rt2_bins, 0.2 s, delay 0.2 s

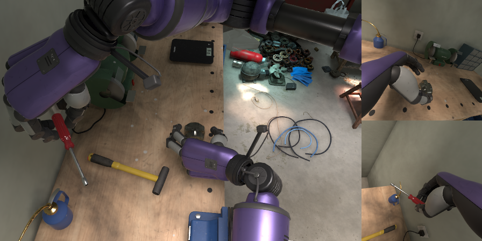R 881 -198 435, 20 -14 -97, 80 60 8, 15, tips 26 58 217, 41 100 220, 11 100 219, -18 75 98, -39 74 89. L 549 -422 119, 11 -82 -56, -99 -13 0, 104, tips 26 -17 218, 41 -147 220, 11 -147 219, -17 -70 115, -37 -69 104. Camera 588 149 981, 2 -58 -81, -100 -8 3

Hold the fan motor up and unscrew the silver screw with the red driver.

0 128 128 128 128 128 128 254 128 128 128 128 128 128 128 128 128 128 128 128 128 128 128 129 123 110 128 128 128 97 128 128 128 128 128 128 128 128 128 128 128 128 128 128 128
